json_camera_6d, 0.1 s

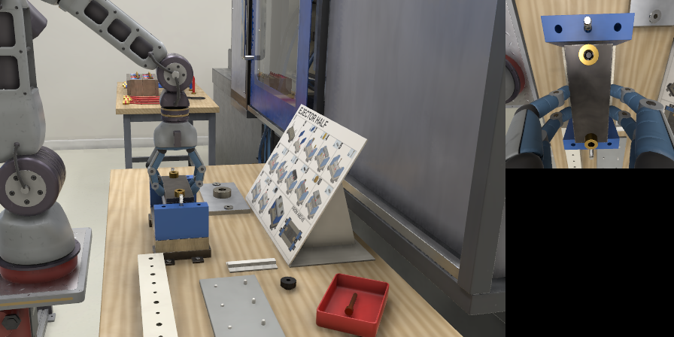R -169 40 1209, -2 96 28, 97 -4 22, 51, tips 18 -33 146, 18 34 146, -18 34 146, -18 -33 146. Base. Camera 1353, 2 -96 -28
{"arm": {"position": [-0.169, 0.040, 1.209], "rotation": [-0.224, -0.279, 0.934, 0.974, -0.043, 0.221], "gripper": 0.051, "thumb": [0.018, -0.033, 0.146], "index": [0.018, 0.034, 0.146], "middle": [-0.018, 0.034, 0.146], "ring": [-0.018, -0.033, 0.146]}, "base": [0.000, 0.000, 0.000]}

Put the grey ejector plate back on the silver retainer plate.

{"arm": {"position": [-0.170, 0.049, 1.212], "rotation": [-0.224, -0.279, 0.934, 0.974, -0.042, 0.221], "gripper": 0.037, "thumb": [0.018, -0.005, 0.137], "index": [0.018, -0.006, 0.131], "middle": [-0.018, -0.006, 0.131], "ring": [-0.018, 0.007, 0.130]}, "base": [0.000, 0.000, 0.000]}
